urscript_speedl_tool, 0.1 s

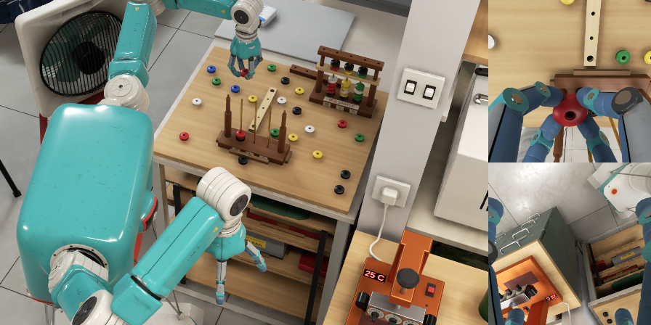R -9 1152 736, 0 100 0, 6 0 100, 126, tips 0 -73 123, 72 0 123, 0 72 123, -72 0 123. L 37 1381 1521, 0 100 0, 91 0 41, 22, tips 0 17 123, 17 0 123, 0 -18 123, -18 0 123. Base. Camera 2349, 2 76 65, 100 -3 0

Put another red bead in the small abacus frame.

speedl(in_tool([0.000, 0.000, 0.000, 0.00, 0.00, 0.00]), a=5) # right
rq_move(0) # right
set_thumb([0.000, 0.000, 0.000]) # right
set_index([0.000, 0.000, 0.000]) # right
set_middle([0.000, 0.000, 0.000]) # right
set_ring([0.000, 0.000, 0.000]) # right
speedl(in_tool([-0.163, -0.084, -0.106, 0.00, 0.00, 0.00]), a=5) # left
rq_move(241) # left
set_thumb([0.000, 0.000, 0.000]) # left
set_index([0.000, 0.000, 0.000]) # left
set_middle([0.000, 0.000, 0.000]) # left
set_ring([0.000, 0.000, 0.000]) # left
set_base([0.000, 0.000, 0.00])
